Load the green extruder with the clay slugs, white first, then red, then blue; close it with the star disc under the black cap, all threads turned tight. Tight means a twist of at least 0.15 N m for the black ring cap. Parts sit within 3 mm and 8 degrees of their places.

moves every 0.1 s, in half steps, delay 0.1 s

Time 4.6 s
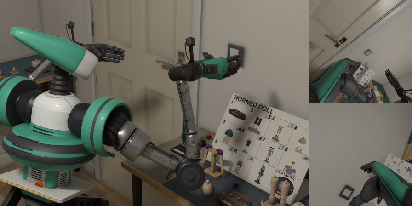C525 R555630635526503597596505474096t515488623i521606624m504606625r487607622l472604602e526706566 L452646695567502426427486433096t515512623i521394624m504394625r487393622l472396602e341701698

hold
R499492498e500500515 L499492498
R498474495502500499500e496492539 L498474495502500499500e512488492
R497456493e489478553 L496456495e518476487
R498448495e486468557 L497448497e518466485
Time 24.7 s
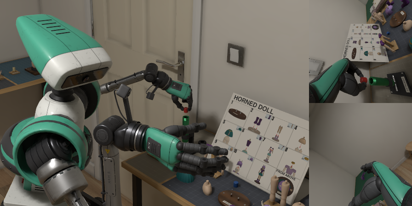C525 R526617459596503526526505404096t515488623i521606624m504606625r487607622l472604602e468699467 L529701678527589537407513536006t515470624i516442626m507455562r490458556l478458551e418691687

hold
hold
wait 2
L501510502503500501500
L503520501508500503500
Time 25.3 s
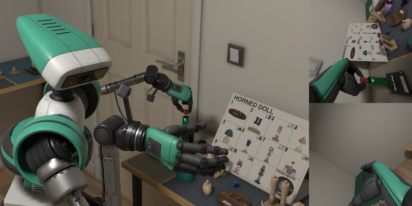C525 R526617459596503526526505404096t515488623i521606624m504606625r487607622l472604602e468699467 L529703678526589538407512536006t515470624i516442626m507455562r490458556l478458551e418691686

L502520499
L500514500
L500510500
L500508500
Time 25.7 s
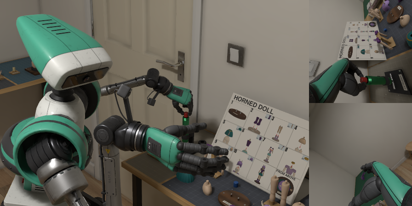C525 R526617459596503526526505404096t515488623i521606624m504606625r487607622l472604602e468699467 L530707679525588541407510536006t515470624i516442626m507455562r490458556l478458551e418691686

L499506498
hold
hold
Lt503488497i501512496r500499500
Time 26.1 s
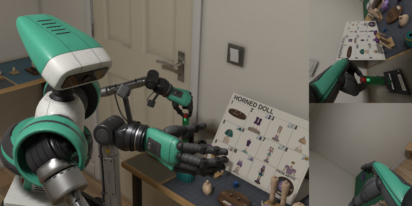C525 R526617459596503526526505404096t515488623i521606624m504606625r487607622l472604602e468699467 L530708678525588541407510536006t515470624i516442626m507455562r490458556l478458551e418691686

Lt502491497i501509497
L501500502500496500500t501497499i501503499r499500500
L501500502500494500500t499500500i501500500r500501500
L500500500500494500500t499501500i500499500
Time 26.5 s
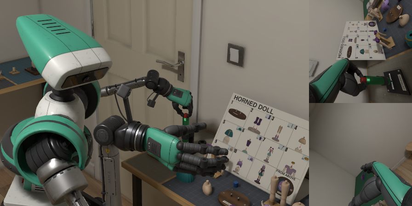C525 R526617459596503526526505404096t515488623i521606624m504606625r487607622l472604602e468699467 L530708678524588541407510534007t516470624i516441626m507455562r490457556l478458551e418691686

L500500500500494500500t500502500i500498500
L500498500500494500500t500502500i499498500
L500496500500494500500t500506500i499493500m500500502r500500501l500501501
L500492500500494500500t500510500i499488500r500501502
